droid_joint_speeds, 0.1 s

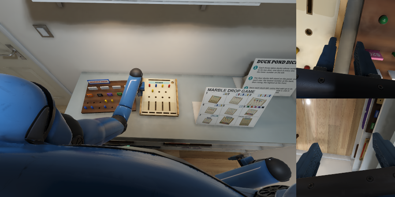R joints 55 -12 123 0 -112 0, 235 -437 127, 0 0 -100, 82 58 0, 94. L joints 3 17 83 0 -100 15, 542 237 93, 0 0 -100, -30 95 0, 34. Torso joints 767. Base. Camera 94 21 876, 48 15 -87, 30 -95 0

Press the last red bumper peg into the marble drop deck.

[0.00, -0.01, 0.01, 0.00, 0.00, 0.00, 0.00, 0.44, -0.42, 0.53, -0.01, -0.09, -0.37, 0.63, 0.000, 0.000, 0.000, 0.00]
